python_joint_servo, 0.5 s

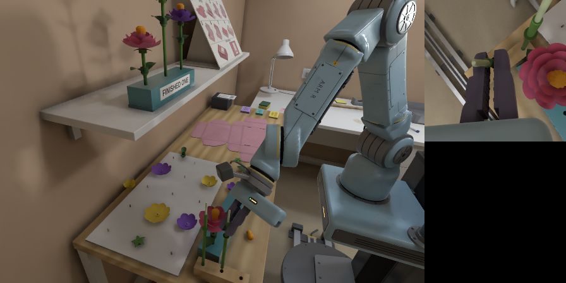R joints -38 29 12 114 142 9 20, 440 452 175, 35 62 -70, 87 -49 0, 5. Torso joints 481. Base. Camera 390 753 535, 25 -83 -50, -95 -32 6
arm.servo_j([-0.661, 0.511, 0.204, 1.984, 2.480, 0.165, 0.354])
arm.gripper.move(0.005)
torso.move(0.481)
base.move(0.000, 0.000, 0.000)

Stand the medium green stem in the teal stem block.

arm.servo_j([-0.599, 0.485, 0.286, 1.967, 2.464, 0.095, 0.395])
arm.gripper.move(0.003)
